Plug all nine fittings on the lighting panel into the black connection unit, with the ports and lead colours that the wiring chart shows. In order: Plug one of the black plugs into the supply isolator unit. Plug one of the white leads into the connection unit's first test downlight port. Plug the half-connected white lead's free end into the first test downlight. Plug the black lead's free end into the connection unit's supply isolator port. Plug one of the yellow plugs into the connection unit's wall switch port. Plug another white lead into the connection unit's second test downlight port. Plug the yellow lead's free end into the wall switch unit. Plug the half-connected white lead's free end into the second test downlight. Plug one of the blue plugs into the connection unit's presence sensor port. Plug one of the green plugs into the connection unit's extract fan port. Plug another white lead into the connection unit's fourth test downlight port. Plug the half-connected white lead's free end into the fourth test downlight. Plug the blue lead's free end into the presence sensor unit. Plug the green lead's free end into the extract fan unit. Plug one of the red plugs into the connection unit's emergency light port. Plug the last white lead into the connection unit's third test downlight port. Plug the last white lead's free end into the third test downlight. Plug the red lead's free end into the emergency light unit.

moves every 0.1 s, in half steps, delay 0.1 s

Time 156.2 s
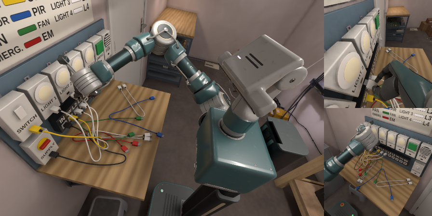C546 R426625375438579504531520593003t515532624i517555623m507545563r490543556l478542551e508561399

R502500496489508500500
R502500496489508500500
R501500498491508500500
R503500499491506500500
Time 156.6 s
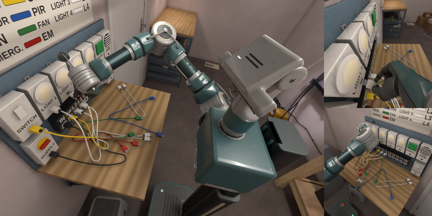C546 R426625375439579501536527589003t515532624i519555624m507545563r490543556l478542551e508562400

R503498497491506500500
R502498496491506500500
R502500496491508500500
R501500498491508500500
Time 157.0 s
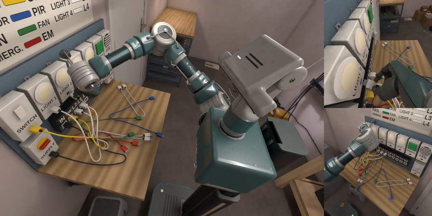C546 R426625375438579499540532586003t515532624i519555624m507545563r490543556l478542551e508563401

R502500496491508500500
R502498496490508502500
R502498496490508502500
R503500499490506502500
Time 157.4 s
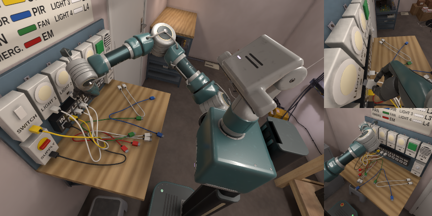C546 R426625375437578498545538581003t515532624i519555624m507545563r490543556l478542551e508564402

R501500498492506503500
R502500496492508503500
R502500496490508502500
R502500496490508502500
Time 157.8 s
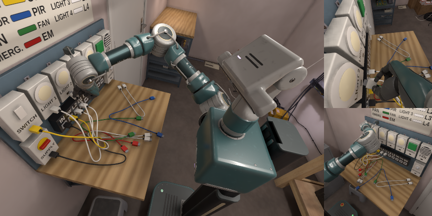C546 R426625374436577496548544576003t515532624i519555624m507545563r490543556l478542551e509565403

R503500497492508503500
R503500497491508505500
R502500496491508505500
R502498496491508505500
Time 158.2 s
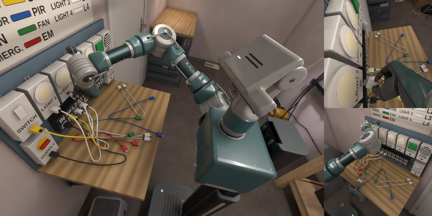C546 R425626374434575495551550570003t515532624i519555624m507545563r490543556l478542551e509566405

R502498496491508505500
R502500496489508504500
R502500496489508504500
R503500497491508505500
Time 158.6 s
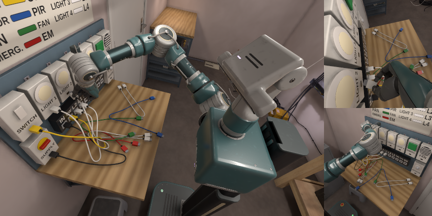C546 R425626374431572494554556563003t515532624i519555624m507545563r490543556l478542551e510567406

R503500497493508506500
R503500497491510505500
R502500496491510505500
R502500496491508505500
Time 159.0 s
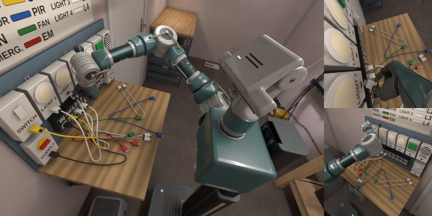C546 R425626374428569495555562555003t515532624i519555624m507545563r490543556l478542551e511567408

R502500496493508506500e505498504
R503500497493508506500t502515494i500487494
R502500494492510508500
R502500496492510508500t500498503i496506504m500498511r500497510l501497509
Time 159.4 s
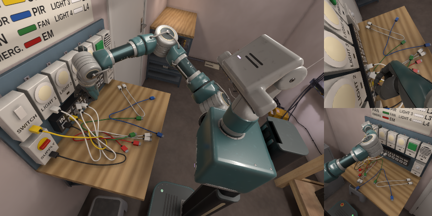C546 R425626374425566495556567549000t515541621i521548622m507545563r490543556l478542551e512567409

R502500496492510508500i494506504
R503500497493508506500t500500502i495504502
R503502497493508506500t501504501i499497500
R502500496493506506500t501504499i501495499
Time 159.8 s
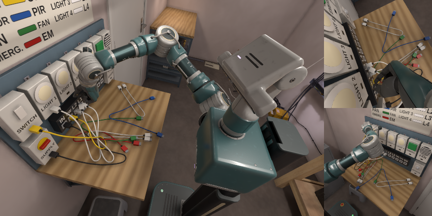C546 R425626374422562497556572541000t515539624i516553625m507543574r490540566l479539559e513568410

R502500496497504503500t501513495i502486495m500500498r500500498l500501498
Rt502519492i503480491m500500497r500500497l501500497
Rt501510497i502490497m500500497r500500497l501500497
R503498499503498499500t501506498i501494498
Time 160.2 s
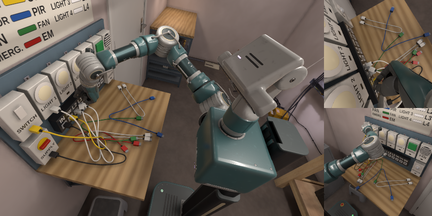C546 R425626374420561498555574538000t515542624i518551625m507543572r490540564l479539557e513568410

R502500501507496494500t500497499i499503500m500500501r500500501l500500501
R503502503511494490500t501486500i498517502m500500503r500500502
R502506505521490483500t500482500i498522501l500500503
R505508509528486480500t500485500i498519500m500500502r500500502
